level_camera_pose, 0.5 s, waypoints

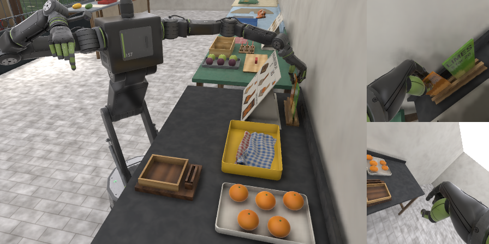R -375 299 888, 13 95 -29, 36 -32 -88, 15, tips 15 26 124, 15 68 125, 7 43 75, -10 40 66, -22 39 59. L 561 555 1318, 0 100 1, -93 0 37, 1, tips 15 -39 124, 20 -56 125, 4 -54 125, -13 -51 122, -27 -52 109. Base. Camera 711, -1 51 86, 100 2 0
R406575472513595471536468412015t500500500i500500500m500500500r500500500l500500500 L640639579500600501407500537001t500500500i500500500m500500500r500500500l500500500 B500500500

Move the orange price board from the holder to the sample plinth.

Ri500499500 L640619579500600501407500537000t501486495i500507497m500504498r500503499
